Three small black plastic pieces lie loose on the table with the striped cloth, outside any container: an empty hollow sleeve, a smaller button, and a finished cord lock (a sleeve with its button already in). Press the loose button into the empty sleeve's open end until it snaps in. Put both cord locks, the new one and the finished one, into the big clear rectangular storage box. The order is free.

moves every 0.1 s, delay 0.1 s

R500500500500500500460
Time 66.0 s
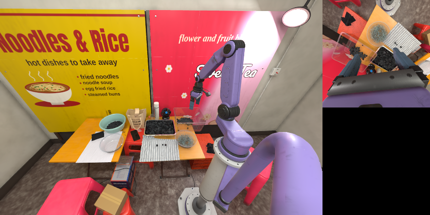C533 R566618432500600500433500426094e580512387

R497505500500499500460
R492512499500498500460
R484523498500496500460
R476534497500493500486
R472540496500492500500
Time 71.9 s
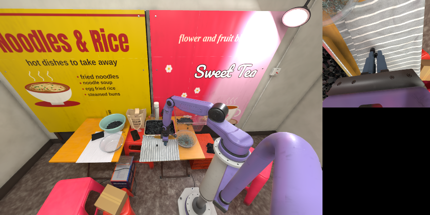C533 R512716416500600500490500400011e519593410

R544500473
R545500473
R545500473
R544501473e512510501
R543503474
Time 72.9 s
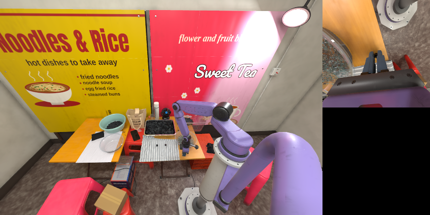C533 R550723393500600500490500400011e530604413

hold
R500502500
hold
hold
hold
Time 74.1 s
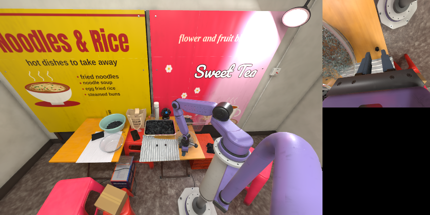C533 R548718395500600500490500400030e529601413

R464496525
R460501527
R460502528
R460502529
R461501527
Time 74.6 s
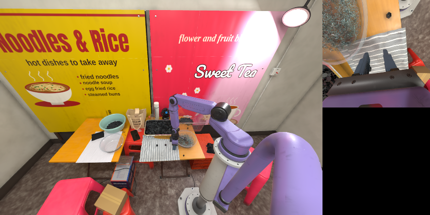C533 R527716409500600500490500400040e524591413

R465501524
R471501520
R480501514
R488501508
R494500504
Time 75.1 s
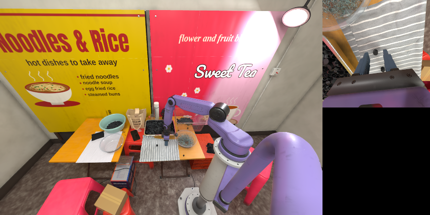C533 R511716420500600500490500400040e521593412

hold
hold
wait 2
R501506500
R501512501
R500515501
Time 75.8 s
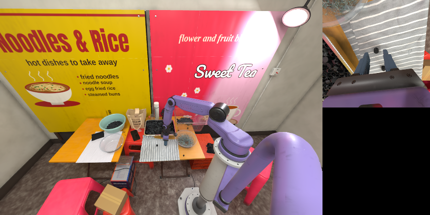C533 R511717420500600500490500400040e521594411

R500516500
R500513500
R500509500
R500505500
hold
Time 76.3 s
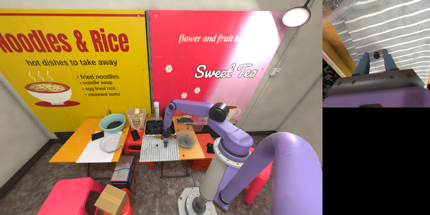C533 R511724421500600500490500400040e522602410

hold
R500500500500500500460
hold
hold
hold
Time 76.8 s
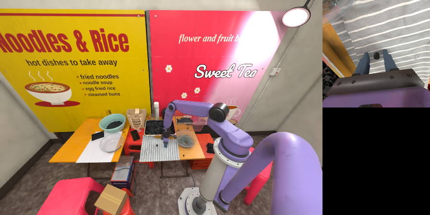C533 R511725421500600500490500400040e522602410

hold
hold
hold
hold
hold
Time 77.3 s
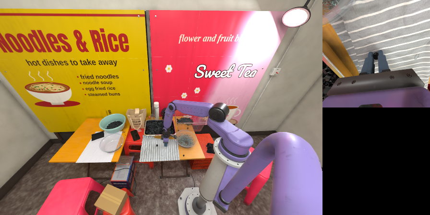C533 R511725421500600500490500400016e522602410

hold
R500498500
R500491499
R503483497
R515481489
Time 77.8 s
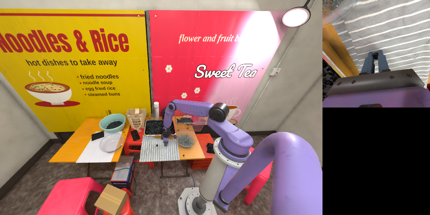C533 R511723421500600500490500400016e522600411

R528484479
R537492472
R541499469
R542503468
R541504468
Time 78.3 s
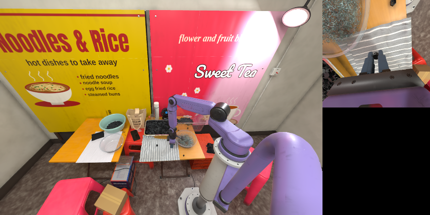C533 R527717409500600500490500400016e523592412

R538505471
R533506476
R523505483
R513504489
R506502495
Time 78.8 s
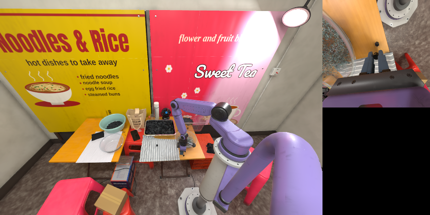C533 R545719395500600500490500400016e526600413

hold
hold
hold
hold
R504501500501500508500
R508502500502500515500
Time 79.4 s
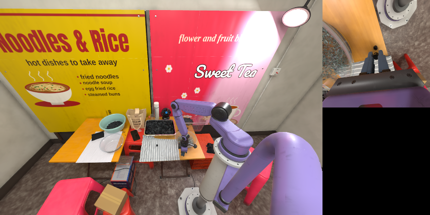C533 R547720393500600500490500400016e527601413

R510503499501500518500
R508503499501500518500
R507504499502500518500e550519513
R506504499502500517500
R504504499501500511500
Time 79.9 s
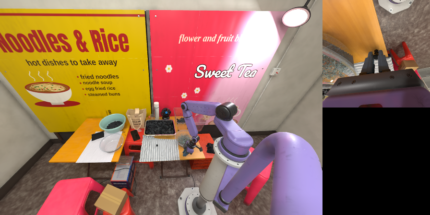C533 R551722393468595503490500400016e550611422

R501503500
R498502501
R497501501
R498501500500500499500
R498501500500500497500
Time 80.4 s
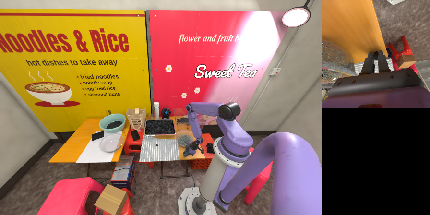C533 R552723393459591504490500400016e558614423

R497501500499500492500
R497501500499500488500
R498502500499500487500
R499502500499500486500
R499501500499500487500
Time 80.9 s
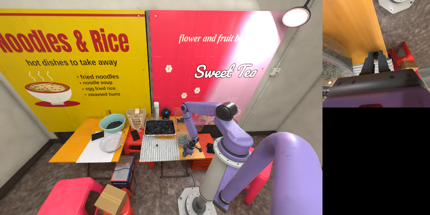C533 R550723393474596503491500400016e545610420

R499501500498500487500
R499502500498500487500
R499501501499500488500
R499500500
R499500500500500498500
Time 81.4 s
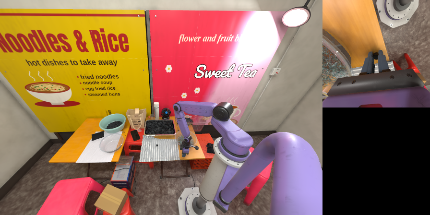C533 R550724393496600500490500400016e531606413

R500500500
hold
hold
R500502500
R500505500
R500506500
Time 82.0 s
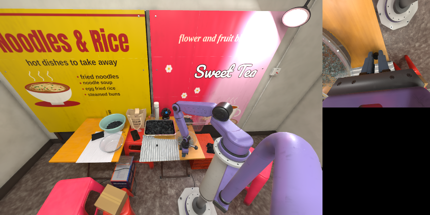C533 R550724393500600500491500400016e530606412

R500508500
R500509500
R500511500
hold
hold
R500511500
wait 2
R500502500
R500494500
R501487500
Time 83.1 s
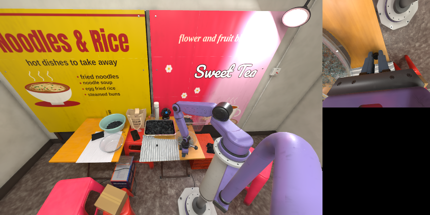C533 R550725393500600500491500400016e530606412

R500486500
R500492500
R500497500
hold
hold
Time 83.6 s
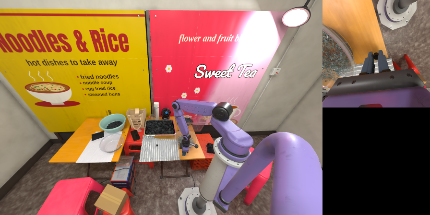C533 R550720393500600500491500400016e529602413

hold
R500491500
R500480500
R501466502500498500500
R502457506501496500500
R505462515502491498500
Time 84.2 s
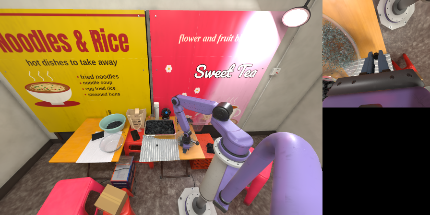C533 R550708394500600500493500400016e528594415

R509472524503486497500
R510482528504483497500
R510488529504482497500
R510490529504483497500
R510491529504483497500
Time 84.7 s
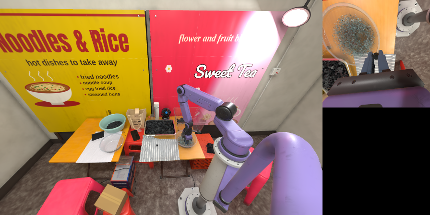C533 R554696406504600506518505402016e537576421

R510491528504482497500
R510490528504483497500
R510490528504483497500
R509490529504482497500
R509490529504482497500
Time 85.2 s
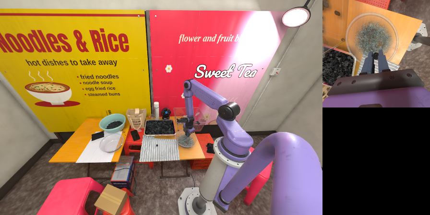C533 R560690423505599516552511415016e549569426

R510491528504483497500
R510491528504483497500
R509490529504483497500
R510490530504483497500
R511490532504483497500
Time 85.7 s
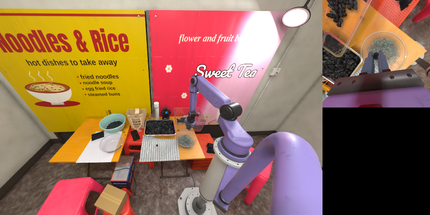C533 R565685438504597524575512435016e560563429

R511491536504482497500
R513492541504483497500
R516493546504485497500
R516494548503487498500e523501510
R515496545502489498500
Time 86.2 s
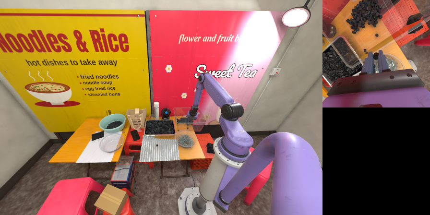C533 R573680462501595532593511465016e574560433

R513498539502492498500
R510499527502495499500
R506499516501497500500
R502499508
R500500502
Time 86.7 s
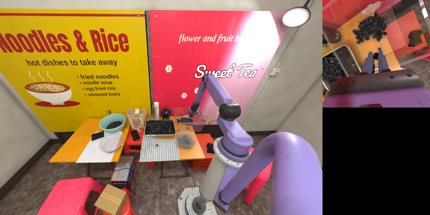C533 R578679478498594534597510477016e582562436

hold
hold
hold
R493507501498499500500
R485516502495499500500
R479528505494499500500
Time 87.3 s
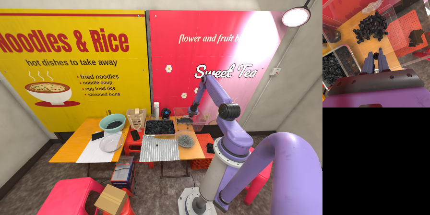C533 R577681478498594533597510477016e581564436

R477538507493499500500
R484546509495499500500e488551502
R494549511e500556501
R498547511
R498542511
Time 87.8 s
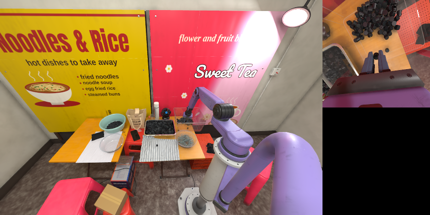C533 R568705483498597524597508478016e573588437

R500535510
R500528508
R499521506
R500515505500500500514
R501508503
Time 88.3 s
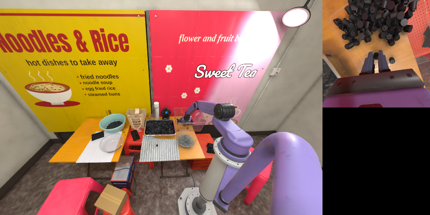C533 R568722487497597524597508478016e574614430

R500503501
hold
hold
hold
R500492499
R500484497500500500510e503464519
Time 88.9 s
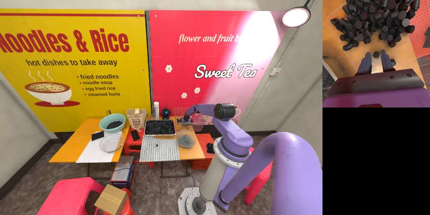C533 R568723488498597524597508478030e575620427

R501476495e505456519
R502469492e504452516
R500465491e502451512
R501459488
R501453486
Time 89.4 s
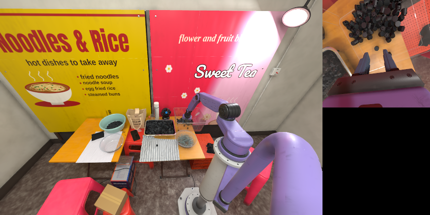C533 R568709485497597524597508478040e576596436

R499450484
R495452482
R484463477498500500500
R472476472497500499500
R463488470497499499500
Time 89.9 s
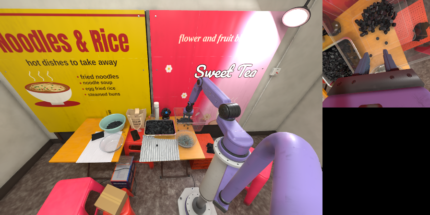C533 R565683475497597524597508478040e573566435

R460497470e468492488
R460502469498500499500e470499485
R458503467498500499500e468501483
R456505467497500500500e464502484
R455509467496499500500
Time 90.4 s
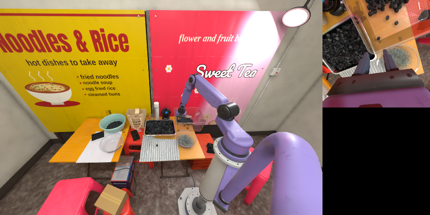C533 R543680459498598519598506479040e555561428

R457513468496499500500
R458517469496499500500
R460521470496499500500
R461525471496499499500
R462527472496499499500
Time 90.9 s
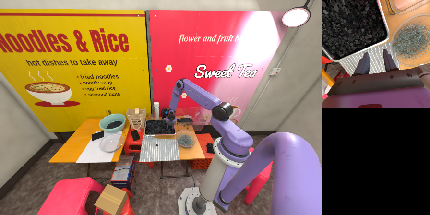C533 R519689441498599512598504480040e533567420

R462527472496498500500
R463527472495498500500
R463527472495499500500
R465528475496499500500
R472530480497499500500
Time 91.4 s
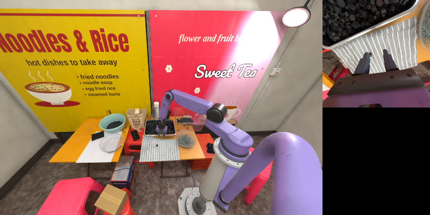C533 R498704425500600503598501483040e515583409

R482527486498500500500
R492519494
R498511499
R500505500
hold
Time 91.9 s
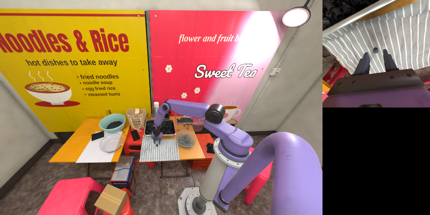C533 R490716419500600500599500483040e511597403

hold
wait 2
R500501500500497500486
R500502500500494500500
R500505500500490500500
R499507501500486500500
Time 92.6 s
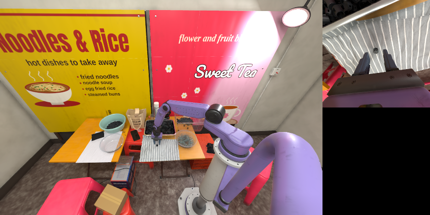C533 R490717419500600500599500490029e511598403

R499509501500486500500
R500512501500489500500
R500512500500494500500
R500511500
R500507500
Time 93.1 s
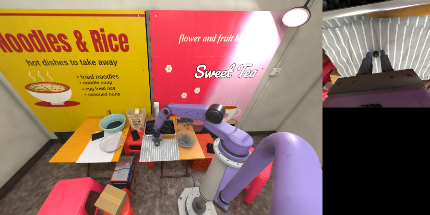C533 R489723419500600500600500509026e513605402

R500502500
hold
R500500500500500500474
R500500500
hold
hold
